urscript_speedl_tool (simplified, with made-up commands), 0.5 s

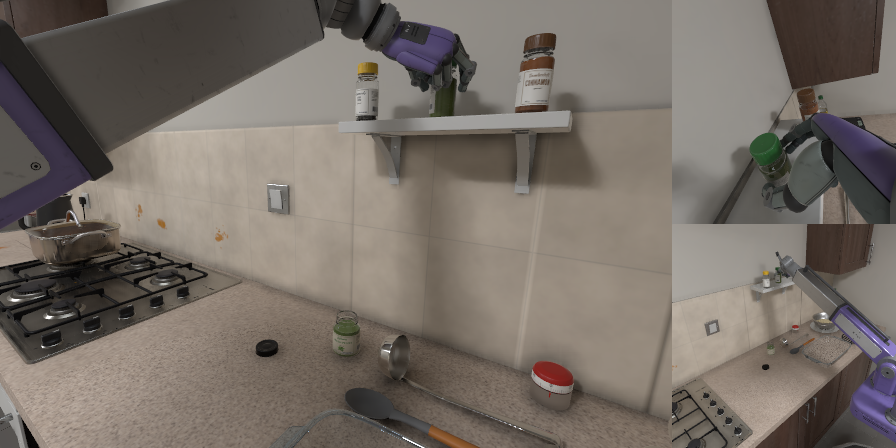R 185 -114 614, 47 57 68, 82 1 -58, 52, tips 16 12 122, 24 78 123, 7 79 123, -8 29 68, -17 30 60. Camera 436, 0 22 98, 100 -1 0

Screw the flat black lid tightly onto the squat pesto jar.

speedl(in_tool([-0.119, -0.039, -0.126, 0.17, -0.16, -0.18]), a=5)
rq_move(45)
set_thumb([-0.002, -0.013, 0.000])
set_index([-0.001, 0.019, -0.001])
set_middle([-0.001, 0.019, 0.000])
set_ring([-0.002, 0.003, 0.013])
set_little([-0.001, 0.004, 0.014])
